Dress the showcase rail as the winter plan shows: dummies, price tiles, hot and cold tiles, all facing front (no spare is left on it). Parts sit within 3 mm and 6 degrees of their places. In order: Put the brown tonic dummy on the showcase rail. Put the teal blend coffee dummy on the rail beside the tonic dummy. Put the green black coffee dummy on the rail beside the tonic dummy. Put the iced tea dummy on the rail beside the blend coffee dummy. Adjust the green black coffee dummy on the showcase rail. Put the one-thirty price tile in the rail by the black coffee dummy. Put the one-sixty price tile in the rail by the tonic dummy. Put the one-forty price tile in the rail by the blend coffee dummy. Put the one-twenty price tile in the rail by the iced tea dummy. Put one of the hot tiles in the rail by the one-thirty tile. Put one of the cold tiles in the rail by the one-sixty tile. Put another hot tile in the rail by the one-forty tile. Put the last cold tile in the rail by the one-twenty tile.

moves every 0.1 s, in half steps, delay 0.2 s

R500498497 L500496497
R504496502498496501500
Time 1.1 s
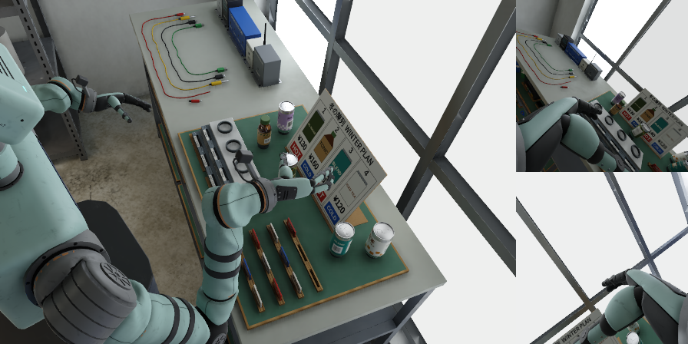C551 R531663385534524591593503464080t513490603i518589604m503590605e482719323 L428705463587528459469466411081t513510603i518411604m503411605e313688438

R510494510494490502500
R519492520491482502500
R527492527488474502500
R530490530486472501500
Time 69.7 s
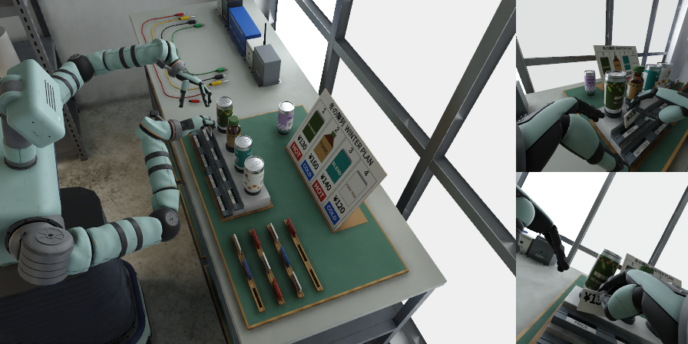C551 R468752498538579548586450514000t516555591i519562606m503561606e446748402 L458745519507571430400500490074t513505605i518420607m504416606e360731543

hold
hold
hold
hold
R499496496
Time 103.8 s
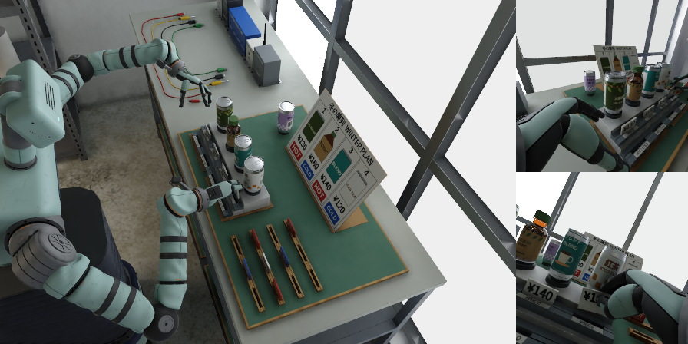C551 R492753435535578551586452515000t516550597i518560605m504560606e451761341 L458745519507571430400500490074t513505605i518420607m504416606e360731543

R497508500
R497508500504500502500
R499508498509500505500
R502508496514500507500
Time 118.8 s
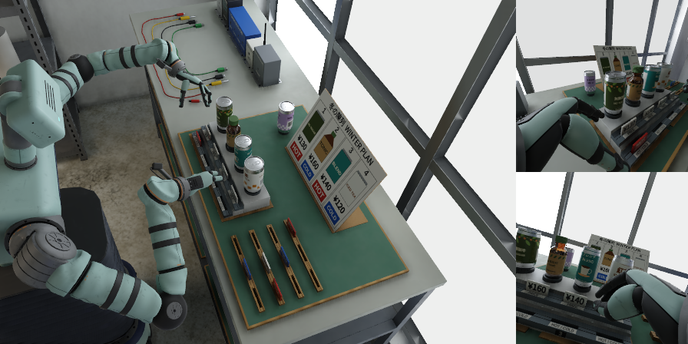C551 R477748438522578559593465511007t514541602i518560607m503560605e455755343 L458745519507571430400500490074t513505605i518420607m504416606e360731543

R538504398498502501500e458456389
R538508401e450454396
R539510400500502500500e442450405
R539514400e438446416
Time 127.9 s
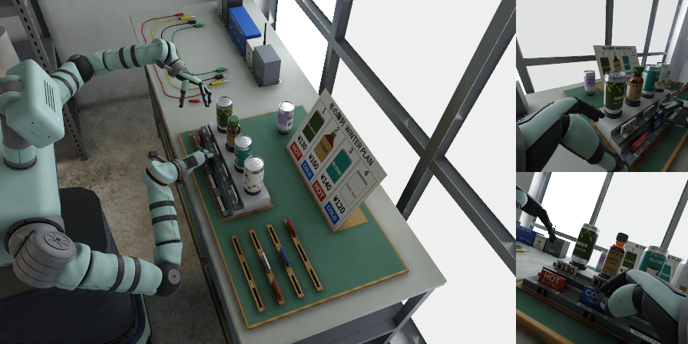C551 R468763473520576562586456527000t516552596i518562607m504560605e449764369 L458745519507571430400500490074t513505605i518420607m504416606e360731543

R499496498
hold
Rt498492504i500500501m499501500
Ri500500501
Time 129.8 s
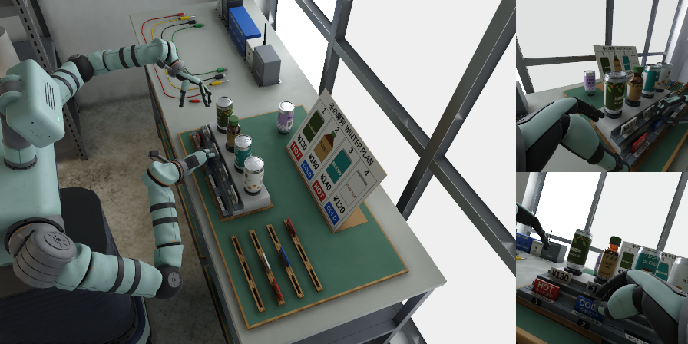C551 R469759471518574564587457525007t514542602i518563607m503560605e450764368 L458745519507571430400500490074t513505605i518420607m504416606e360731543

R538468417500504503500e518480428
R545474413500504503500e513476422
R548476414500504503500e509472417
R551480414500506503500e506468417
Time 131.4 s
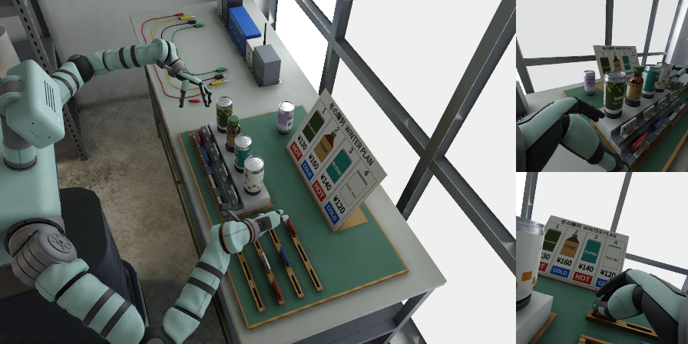C551 R524754412521577560593466511007t514542602i518563607m503560605e453742321 L458745519507571430400500490074t513505605i518420607m504416606e360731543

R533514486500506500500
R515508493
R503500497
R499496498500500500500
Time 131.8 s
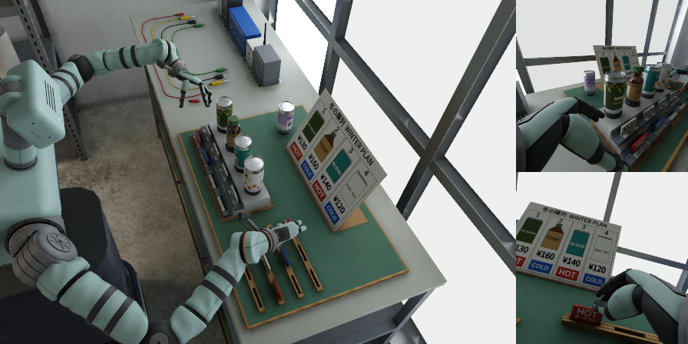C551 R535758408522577560594467507007t514542602i518563607m503560605e455741323 L459745519507571430400500490074t513505605i518420607m504416606e360731543

R497496500
hold
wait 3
R496498501
hold
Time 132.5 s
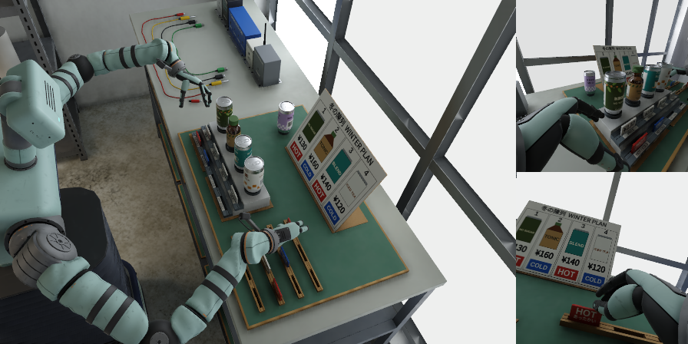C551 R535758408522577560594467507007t514542602i518563607m503560605e455741324 L458745519507571430400500490074t513505605i518420607m504416606e360731543

hold
R499496498
hold
R498506501
R497522505
R496528508
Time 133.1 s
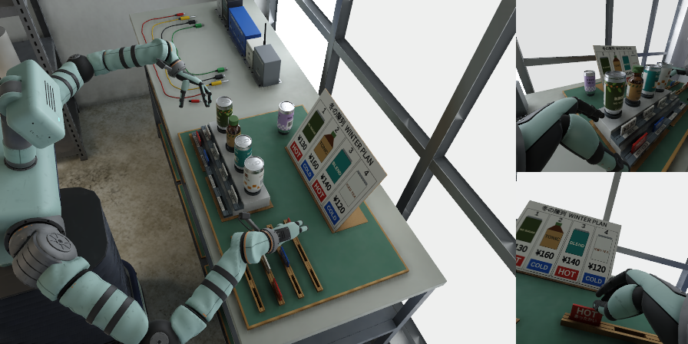C551 R535758408522577560594467507007t514542602i518563607m503560605e455741324 L458745519507571430400500490074t513505605i518420607m504416606e360731543

R497522505
R494514502
hold
hold
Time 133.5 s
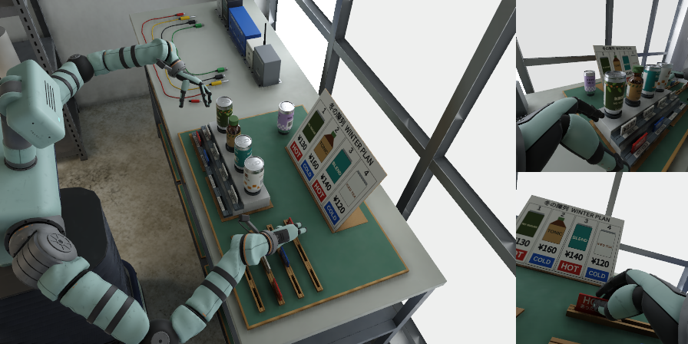C551 R535763410522577560594467507007t514542602i518563607m503560605e454745325 L459745519507571430400500490074t513505605i518420607m504416606e360731543

hold
Rt501505497i500497500m500498500
Rt502508496i500496500
Rt502508496
Rt502508495
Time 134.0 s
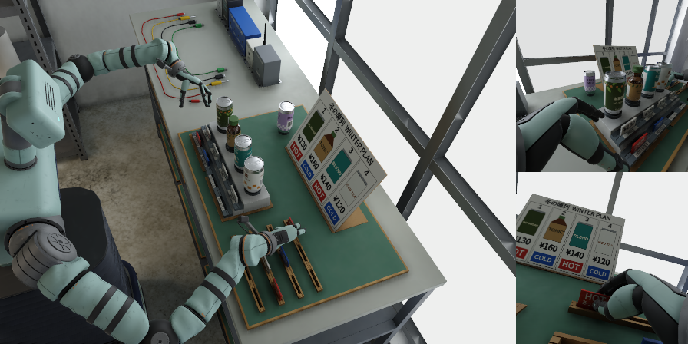C551 R534764410522577560594467507006t514543601i518562607m503560605e454746325 L458745519507571430400500490074t513505605i518420607m504416606e360731543

Rt501508495i500499500m501499500
Rt501508495
Rt501508495m501498499
Rt501508495
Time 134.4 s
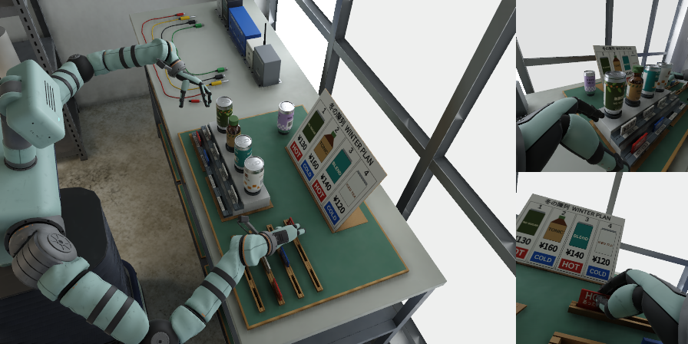C551 R534764410522577560594467507000t516549598i518561607m503560606e454746325 L458745519507571430400500490074t513505605i518420607m504416606e360731543

Rm500497499
Rm499496499
hold
hold
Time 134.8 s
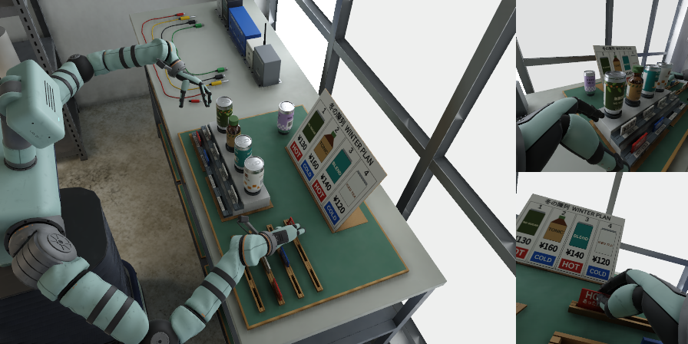C551 R534764410522577560594467507000t516550597i518562607m503560606e454746325 L458745519507571430400500490074t513505605i518420607m504416606e360731543

R500492500
R499486498
R494472499
R487456503
R463448515499500498500e506482495
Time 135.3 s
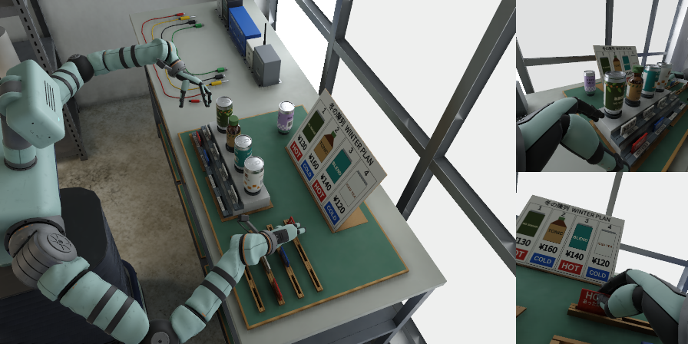C551 R534763410522577560594467507000t516551597i518563607m503560606e454745325 L458745519507571430400500490074t513505605i518420607m504416606e360731543

R438448525496498495500
R419454531496498495500
R412460534496500495500
R407468538496500495500
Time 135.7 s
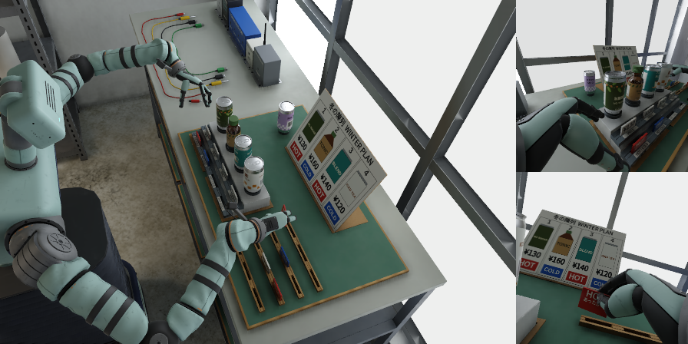C551 R522751415524578558593465508000t516552596i518563607m503560606e454742323 L458745519507571430400500490074t513505605i518420607m504416606e360731543

R405476542496498495500
R405484545495498494500
R409490550495498491500
R412500557495498491500e508534560
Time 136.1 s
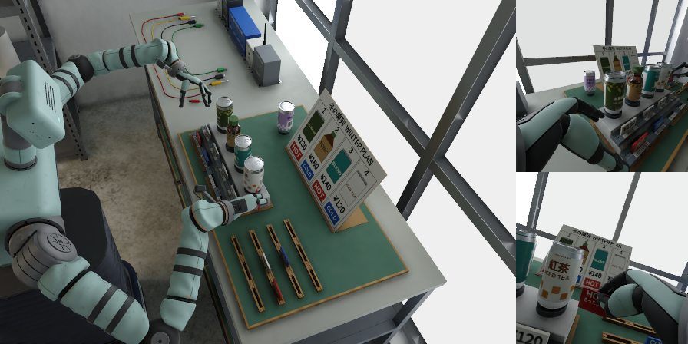C551 R505746422527578556592462509000t516552596i518563607m503560606e454745325 L458745519507571430400500490074t513505605i518420607m504416606e360731543

R420512563495498494500e506536573
R429520571495498494500e499542584
R439526577495500491500e493540589
R451532572496500493500e491534580
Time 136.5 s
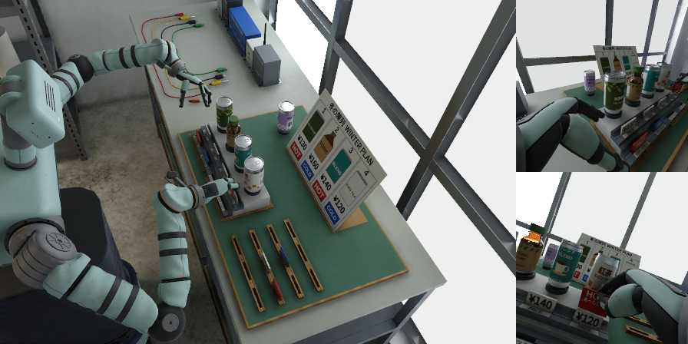C551 R487748436532579553589456512000t516552596i518563607m503560606e456752338 L458745519507571430400500490074t513505605i518420607m504416606e360731543

R461532563498498494500e490526563
R476528543e492516540
R488522523499500498500
R495512507499500498500
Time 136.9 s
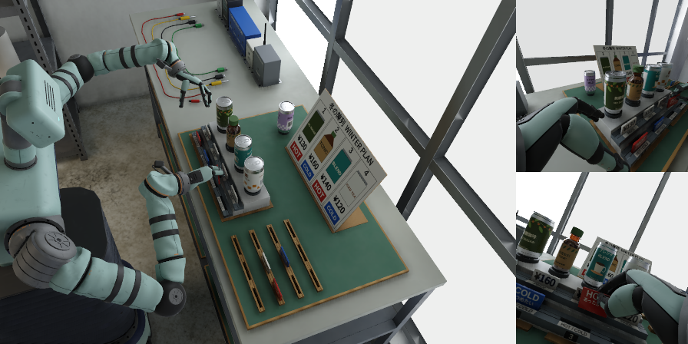C551 R477755451536578551587452513000t516552596i518563607m503560605e454760356 L458745519507571430400500490074t513505605i518420607m504416606e360731543

hold
R499498498
hold
R499498498500498500500
R498498494498488501500
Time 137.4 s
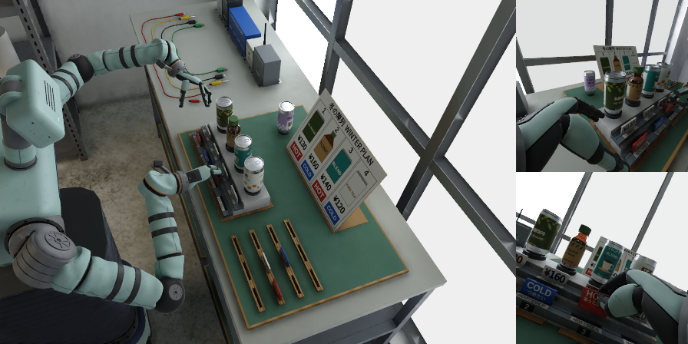C551 R476758453536578550586451513000t516552596i518563607m503560605e453762359 L458745519507571430400500490074t513505605i518420607m504416606e360731543

R498500491497478503500
R497500490497476503500
R497502490497476503500e519466461
R498504494498484501500e512476474
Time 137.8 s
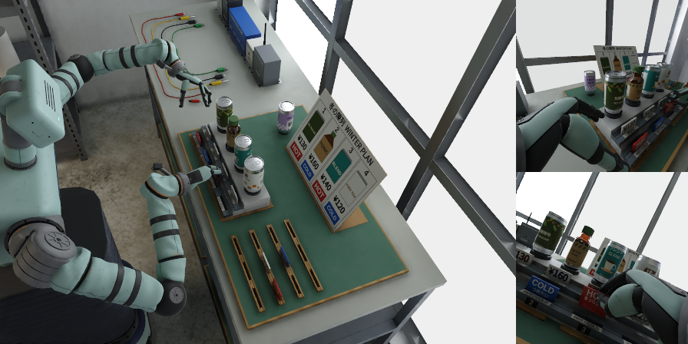C551 R476758453531579552585452521000t517552596i518563607m503559605e455759354 L458745519507571430400500490074t513505605i518420607m504416606e360731543

R499504498
R497506500501500502500
R497508500504500502500
R499510498509500505500
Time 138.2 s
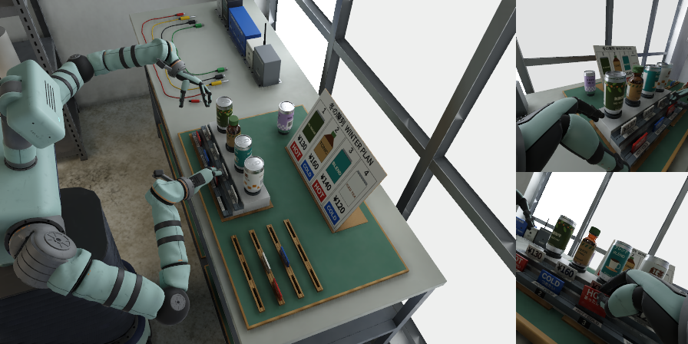C551 R475760452524580554583453532000t517552596i518563607m503559605e456755349 L458745519507571430400500490074t513505605i518420607m504416606e360731543

R501510494515500509500
R502510493518500509500
R502508493519500507500
R502506493512502505500
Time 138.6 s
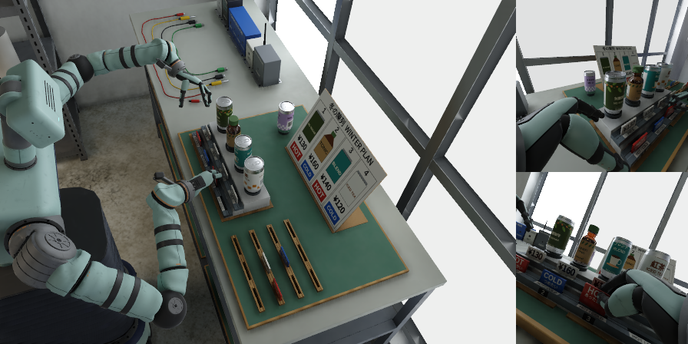C551 R475762452521577560584455529000t517553596i518564607m503560605e455757347 L458745519507571430400500490074t513505605i518420607m504416606e360731543

hold
Rm500497499
Ri500496500
R499496498500500500500i500497500m500498499
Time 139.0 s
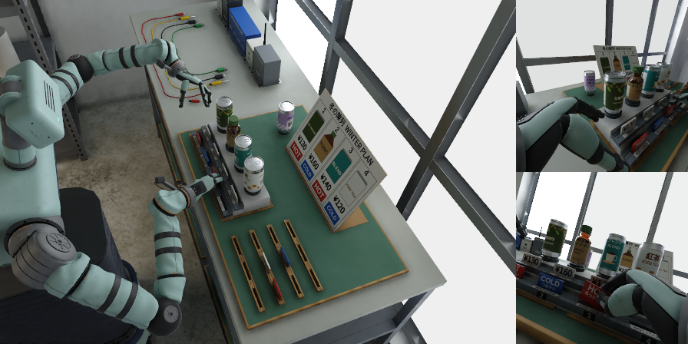C551 R475763451519572566586455524000t518553595i518565607m503560606e452760344 L458745519507571430400500490074t513505605i518420607m504416606e360731543

R499488498e508488501
R500482500t500504497
R499480498
R497480497
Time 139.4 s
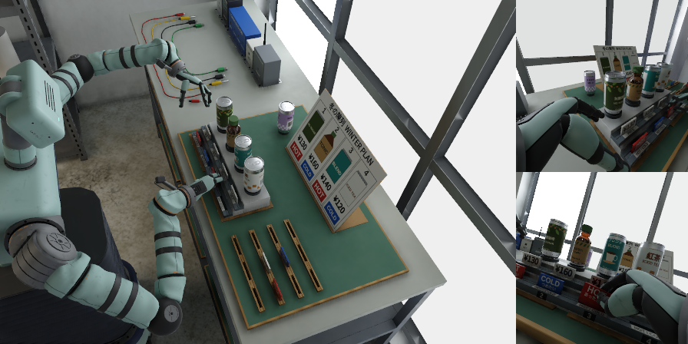C551 R476762451519573566586455524000t517553596i518565607m503560605e454758344 L458745519507571430400500490074t513505605i518420607m504416606e360731543

hold
hold
R499496498
hold
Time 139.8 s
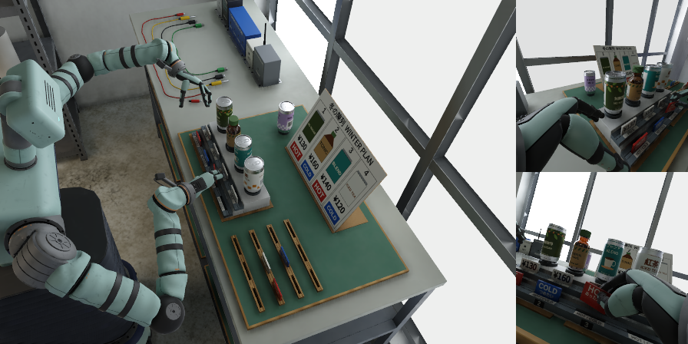C551 R475760451519573566586456524000t517553595i518565607m503560605e454757345 L458745519507571430400500490074t513505605i518420607m504416606e360731543

hold
hold
R500496497
hold
hold
Rm500499500
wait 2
R499496496492494499500
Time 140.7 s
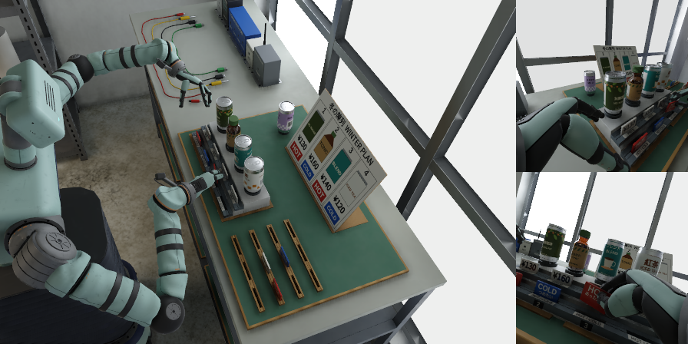C551 R476759451519573566586456524000t517553595i518565607m503560605e454757344 L458745519507571430400500490074t513505605i518420607m504416606e360731543

R499496496482488497500
R497496497478486495500
R497498497478486495500
R497498497479486497500
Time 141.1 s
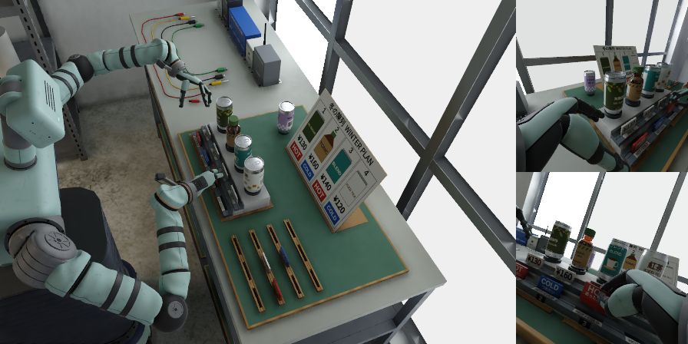C551 R476759451517578560584457533000t517553595i518565607m503560606e456754344 L458745519507571430400500490074t513505605i518420607m504416606e360731543

R499496496481488495500
R499500498487492497500
R499506498
R499508498501500502500e500500500
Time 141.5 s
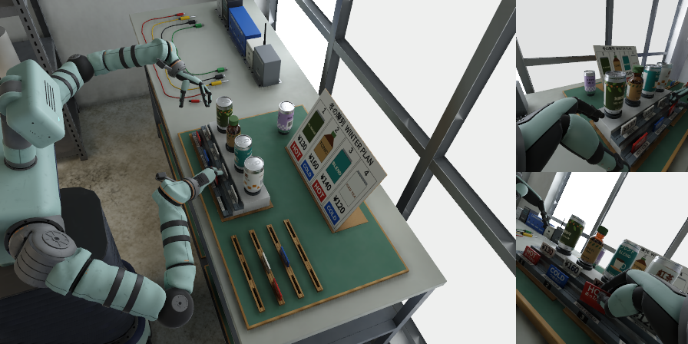C551 R475760450514586549578460548000t517553595i518565607m503560606e461746345 L458745519507571430400500490074t513505605i518420607m504416606e360731543

R497508500504500502500
R499506498509500505500
R501506494515500506500
R502508493519500507500
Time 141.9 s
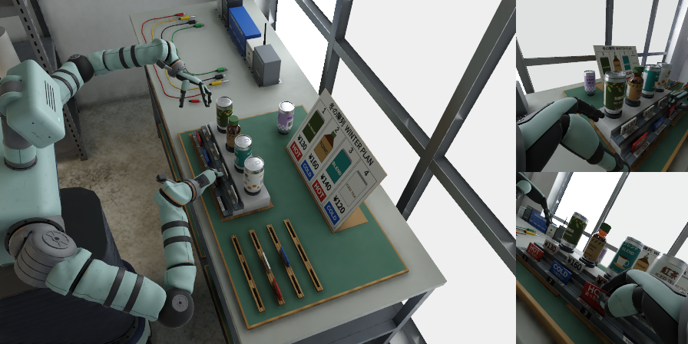C551 R475762451513585551579460547000t517553595i518565607m503560606e461746344 L458745519507571430400500490074t513505605i518420607m504416606e360731543

R501508494519500510500
R501504494512500505500
hold
hold
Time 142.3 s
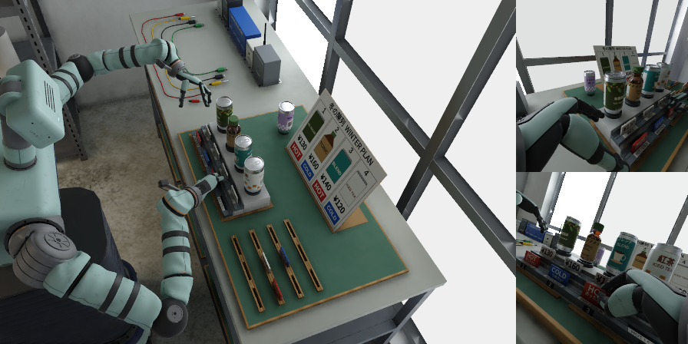C551 R475764450508579561581460542000t517553595i518565607m503560606e457751340 L458745519507571430400500490074t513505605i518420607m504416606e360731543

hold
Rt498492505i500500501m501501500
Ri500500501
Rt498492505i500500499
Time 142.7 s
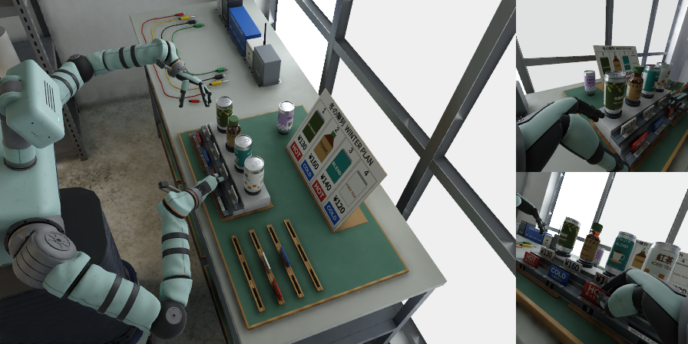C551 R476764450508578562581459542000t517553595i518565607m503559605e456752339 L458745519507571430400500490074t513505605i518420607m504416606e360731543

Rt498491504
Rt499494502i500500499m500501500
Rt499497501
hold
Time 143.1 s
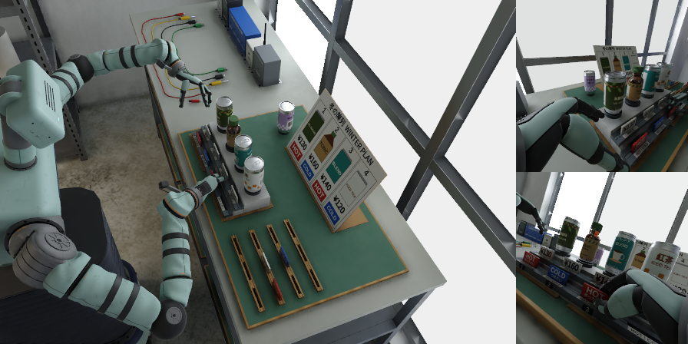C551 R476764450508578562581459541008t515541602i518565607m504559605e456752339 L458745519507571430400500490074t513505605i518420607m504416606e360731543

Rt500501499
hold
hold
Rt500501500
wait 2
R499492498
R500486497
R501480494
R502472490501502502500t500499500
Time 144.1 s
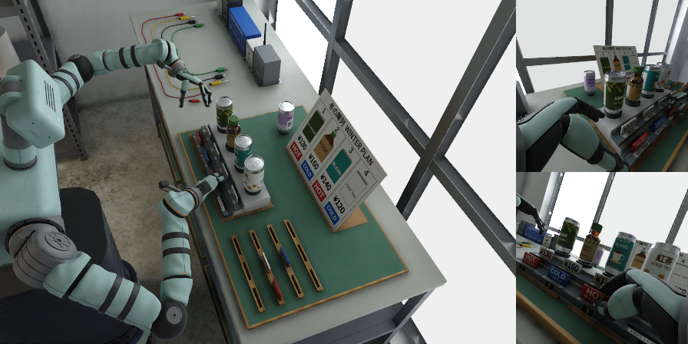C551 R476763450508578562581459542007t515542601i518565607m504559605e457751339 L458745519507571430400500490074t513505605i518420607m504416606e360731543

R510464474500504503500e509470482
R518458456500508503500e508460465
R529458437501512502500e499460449
R543466423501514504500e492460437
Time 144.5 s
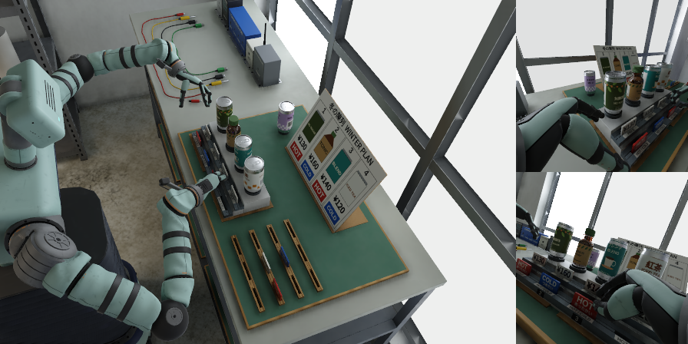C551 R478757446508579561583460540008t515541601i518565607m504560605e458747337 L458745519507571430400500490074t513505605i518420607m504416606e360731543

R552474418501516504500e485458435
R555480419501518504500
R559488420501516504500
R563494422501514504500
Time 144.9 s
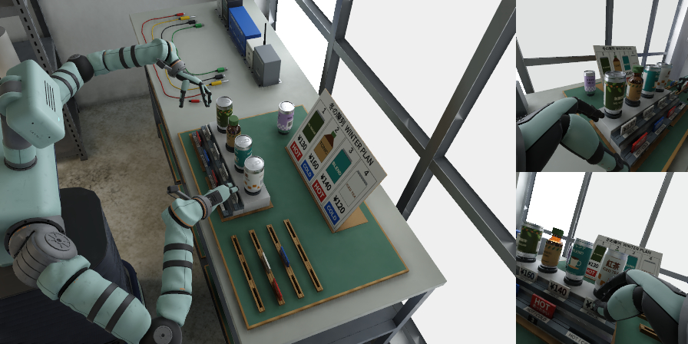C551 R488751430513578561588462530008t515541601i518565607m504560605e456738324 L458745519507571430400500490074t513505605i518420607m504416606e360731543

R567500424503514503500
R568504425501514502500
R567508427501512502500e483470470
R565510428501510502500
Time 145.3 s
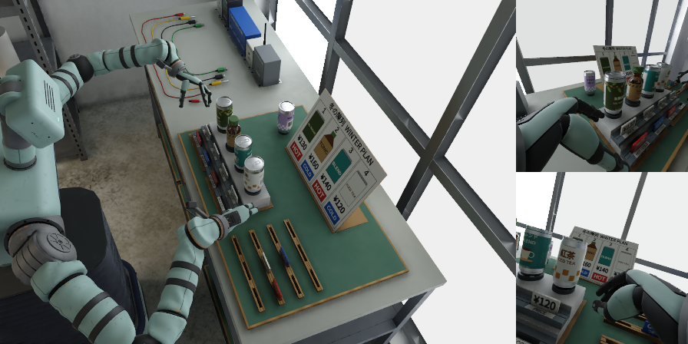C551 R502751413517578560592465520008t515541601i518565607m504560605e451731312 L458745519507571430400500490074t513505605i518420607m504416606e360731543

R565512428501508502500
R564514426501508502500
R559514430501508502500
R552514441501508502500
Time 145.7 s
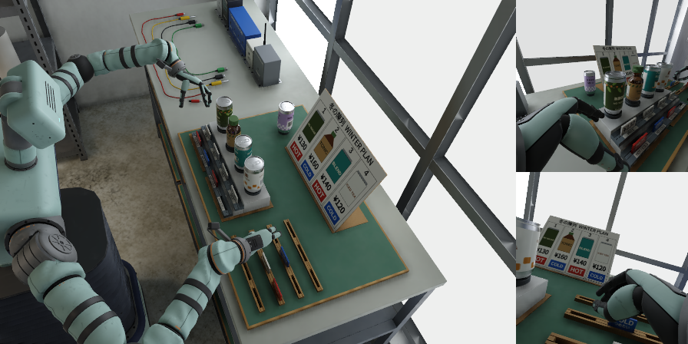C551 R517754397520578560593466513008t515541601i518565607m504560605e447724306 L458745519507571430400500490074t513505605i518420607m504416606e360731543

R540514457
R525510471500504500500
R511504485500504500500
R502500496
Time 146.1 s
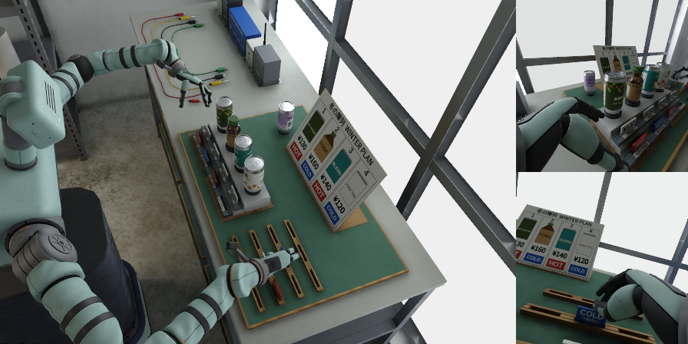C551 R528757385521577560594468509008t515541601i518565607m504560605e445722304 L459745518507571430400500490074t513505605i518420607m504416606e360731543

hold
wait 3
R496496501
hold
hold
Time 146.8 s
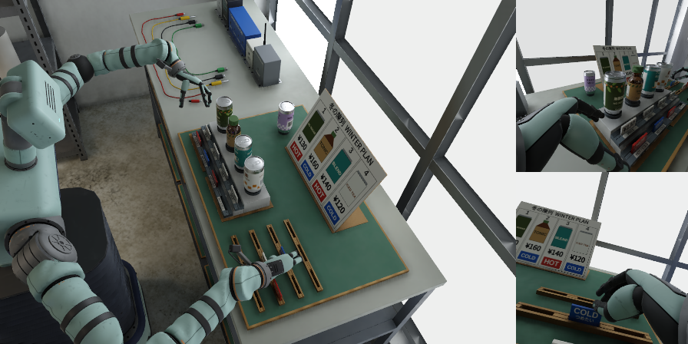C551 R529758384522577560594468507008t515541601i518565607m504560605e446722304 L458745518507571430400500490074t513505605i518420607m504416606e360731543

hold
Rm500501500
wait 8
R497514505
R495530509
R494530508
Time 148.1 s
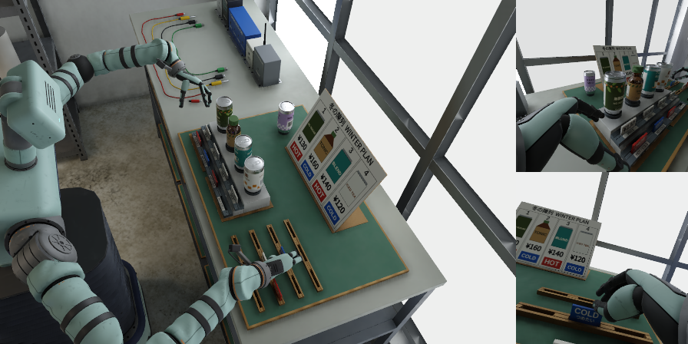C551 R529758385522577560594468507009t515541601i518565607m504561605e445722304 L458745518507571430400500490074t513505605i518420607m504416606e360731543

R494520505
R494508502
hold
R497498500499500498500
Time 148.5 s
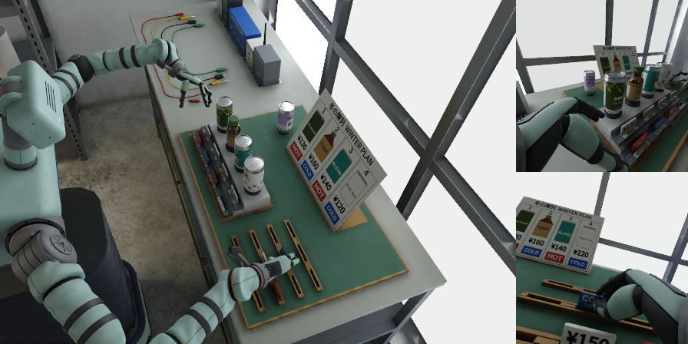C551 R528764386522577560594468507009t515541601i518565607m504561605e446728305 L459745518507571430400500490074t513505605i518420607m504416606e360731543

hold
hold
Rt501508496i500499500m500498500
Ri500495500
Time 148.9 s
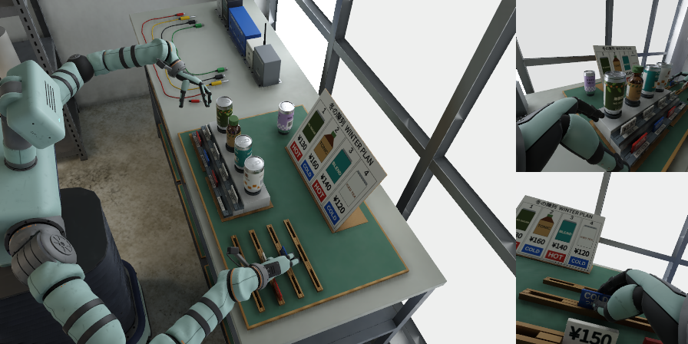C551 R528765387522577559594467508009t515541601i518565607m504561605e445728305 L458745518507571430400500490074t513505605i518420607m504416606e360731543

Rt502508495
Rt502508495
Rt501508495m500498500
Rt501508495m499498500
